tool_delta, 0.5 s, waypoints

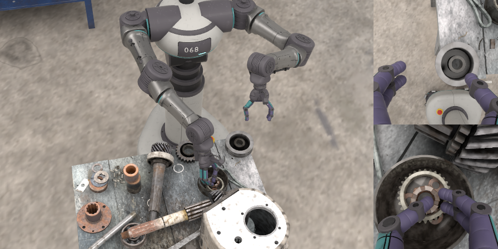R 116 1362 825, 24 86 -44, -66 -19 -72, 5, tips 0 -8 95, 8 8 96, -8 9 96. L 255 1262 992, 4 91 -41, -100 0 -8, 55, tips 0 34 96, 8 -33 97, -8 -33 97. Camera 1394, 2 80 61, 100 -3 0

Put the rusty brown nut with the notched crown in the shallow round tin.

R507503479501499501505t500497501i500503501m500502501 L500500500500500500501t500500500i500500500m500499500
